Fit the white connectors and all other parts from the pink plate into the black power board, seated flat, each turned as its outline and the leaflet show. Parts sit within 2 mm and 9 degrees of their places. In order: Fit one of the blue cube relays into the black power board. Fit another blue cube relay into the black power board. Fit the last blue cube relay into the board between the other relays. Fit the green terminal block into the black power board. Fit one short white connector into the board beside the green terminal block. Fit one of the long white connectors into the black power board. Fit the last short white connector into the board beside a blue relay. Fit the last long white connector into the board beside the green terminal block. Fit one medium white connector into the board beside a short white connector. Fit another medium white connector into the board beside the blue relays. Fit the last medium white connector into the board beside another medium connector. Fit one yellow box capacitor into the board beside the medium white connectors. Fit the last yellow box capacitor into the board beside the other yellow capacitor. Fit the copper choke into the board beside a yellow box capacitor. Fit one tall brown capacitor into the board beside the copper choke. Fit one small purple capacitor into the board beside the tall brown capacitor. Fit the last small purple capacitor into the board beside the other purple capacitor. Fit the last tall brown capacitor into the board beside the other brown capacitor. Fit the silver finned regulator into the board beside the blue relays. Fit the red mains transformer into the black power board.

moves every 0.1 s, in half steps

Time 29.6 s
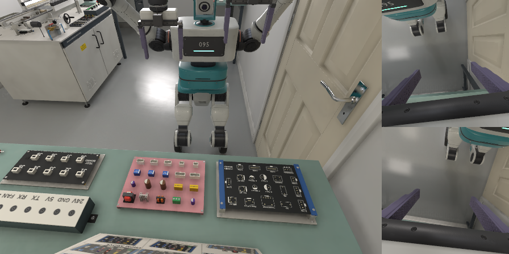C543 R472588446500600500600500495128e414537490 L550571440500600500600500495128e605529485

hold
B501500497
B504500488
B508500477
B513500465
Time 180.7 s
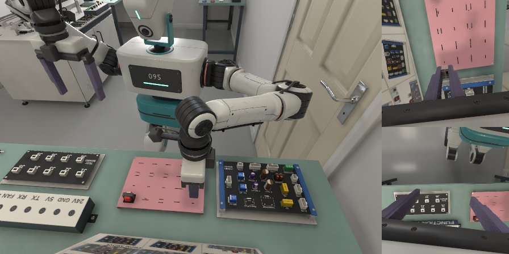C543 R414588380500600500597500474128e366537435 L504627318499600500508500600016e566578356

L601500495
L601502495
L601506494
L599510494
L585514495
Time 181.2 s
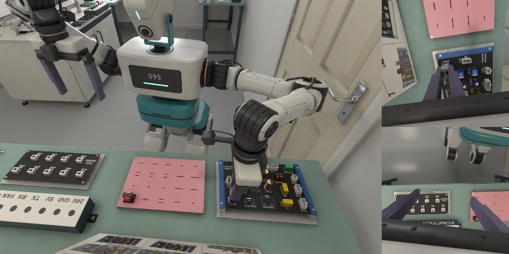C543 R414588380500600500597500474128e366537435 L531628316499600500508500600016e583582367

L567518496
L540522498
L516520499
L502512500
hold
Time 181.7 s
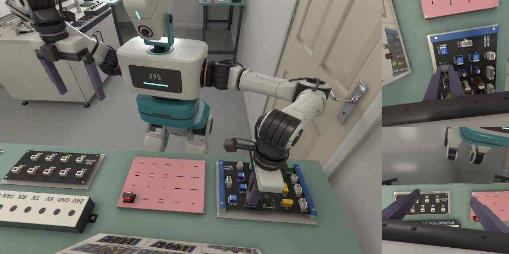C543 R414588380500600500597500474128e366537435 L541633316500600500508500600016e588585371

hold
hold
L500508500
L500516500
L500520502
L500516500
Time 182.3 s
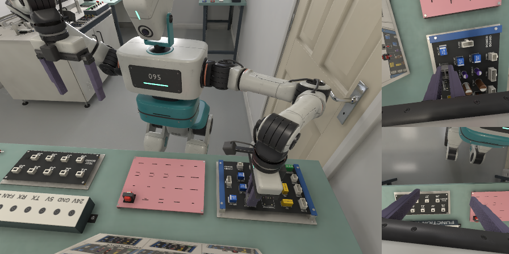C543 R414588380500600500597500474128e366537435 L541636316500600500508500600016e588586371

L500510500
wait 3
L500500500500500500510
L500500500500500500506
hold
hold
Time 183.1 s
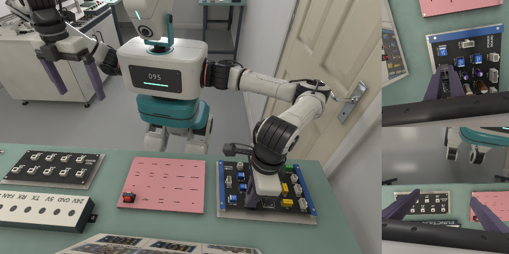C543 R414588380500600500597500474128e366537435 L541637316500600500508500600019e588586371

hold
hold
L500494500
L500484500
L484476501
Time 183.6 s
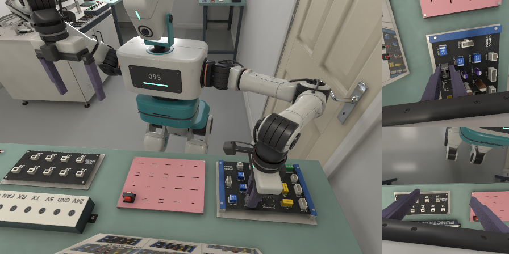C543 R414588380500600500597500474128e366537435 L540635316500600500508500600022e588586371

L458474503e480482482
L429478502e465478468
L405486505e453476461
L393494506500500500504e444478456
L389496507e438482456
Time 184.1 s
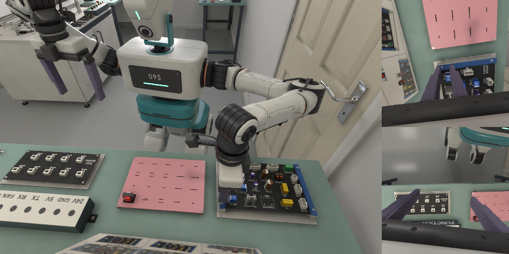C543 R414588380500600500597500474128e366537435 L518630317500600500508500600022e578580362

L389500507500500502509e431488455
L391500506
L391500506500500500513
L389500507
L389500507
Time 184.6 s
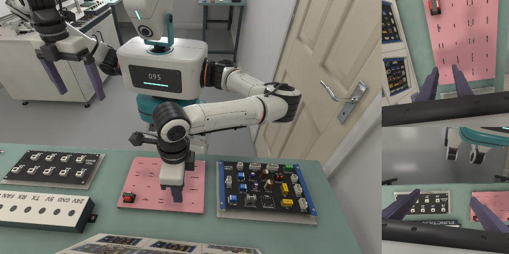C543 R414588380500600500597500474128e366537435 L487630319501600500508500600035e556577351

L391500506
L391500504498502502500
L389502505
L399506506
L415508505
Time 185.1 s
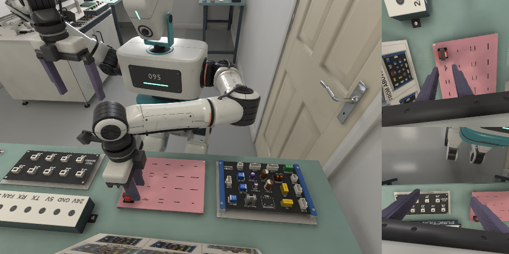C543 R414588380500600500597500474128e366537435 L459631321501600500509500600035e530576347

L439510502
L467516501
L487514499
hold
hold
hold
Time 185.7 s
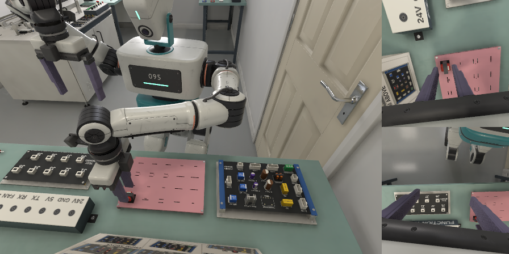C543 R414588380500600500597500474128e366537435 L452634321500600500509500600035e522577347

L500512500
L500526500
L500532500
L500528500e504506499
L500520500
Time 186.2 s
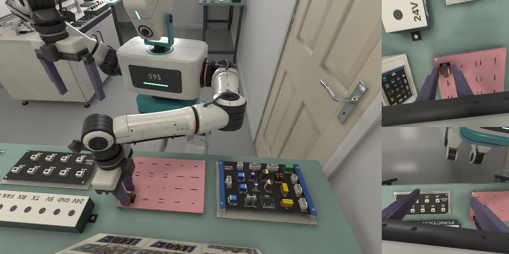C543 R414588380500600500597500474128e366537435 L452640321500600500509500600035e522579347

L500510500
L500506500
hold
hold
L500500500500498500482
